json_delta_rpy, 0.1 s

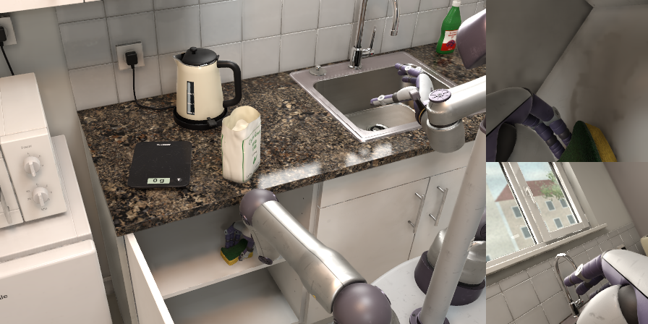R 354 -249 1185, 95 2 -32, 14 -92 37, 106, tips 16 -12 136, 28 115 137, 5 116 138, -18 116 134. L 639 21 549, 25 30 -92, -95 23 -18, 41, tips 16 -17 138, 25 -75 138, 6 -74 138, -13 -68 134. Camera -339 818 1826, 62 -52 -59, -64 -77 1

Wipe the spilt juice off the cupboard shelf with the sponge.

{"left": {"position": {"x": 6.6, "y": 6.1, "z": 0.1}, "grip": 0.25}}
